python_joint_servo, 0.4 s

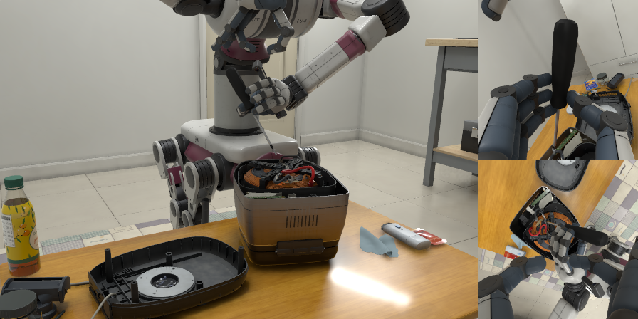R joints 153 51 69 110 -71 -87 -155, 606 -246 448, -5 1 -100, -87 -50 4, 27, tips 0 -24 129, 23 100 132, 0 21 131, -23 102 129. L joints 120 -8 48 100 -36 67 9, 576 -254 340, 55 -83 0, -69 -46 -55, 15, tips 0 18 144, 23 -16 146, 0 -15 146, -23 -6 146. Torso joints 26. Camera 1438 -738 477, -85 45 -26, 47 88 1
right.servo_j([2.671, 0.892, 1.202, 1.914, -1.234, -1.510, -2.712])
right.gripper.move(0.027)
right.move_thumb(0.000, -0.024, 0.129)
right.move_index(0.023, 0.100, 0.132)
right.move_middle(0.000, 0.021, 0.131)
right.move_ring(-0.023, 0.102, 0.129)
left.servo_j([2.089, -0.145, 0.839, 1.754, -0.628, 1.176, 0.165])
left.gripper.move(0.015)
left.move_thumb(0.000, 0.018, 0.144)
left.move_index(0.023, -0.016, 0.146)
left.move_middle(0.000, -0.015, 0.146)
left.move_ring(-0.023, -0.006, 0.146)
torso.move(0.026)

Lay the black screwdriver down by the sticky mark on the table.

right.servo_j([2.660, 0.822, 1.181, 1.848, -1.238, -1.459, -2.239])
right.gripper.move(0.019)
right.move_thumb(0.000, -0.021, 0.127)
right.move_index(0.023, 0.102, 0.129)
right.move_middle(0.000, 0.013, 0.128)
right.move_ring(-0.023, 0.100, 0.131)
left.servo_j([2.124, -0.222, 0.795, 1.759, -0.567, 1.244, -0.260])
left.gripper.move(0.000)
left.move_thumb(0.000, 0.001, 0.136)
left.move_index(0.023, -0.005, 0.142)
left.move_middle(0.000, -0.007, 0.143)
left.move_ring(-0.023, 0.002, 0.143)
torso.move(0.027)
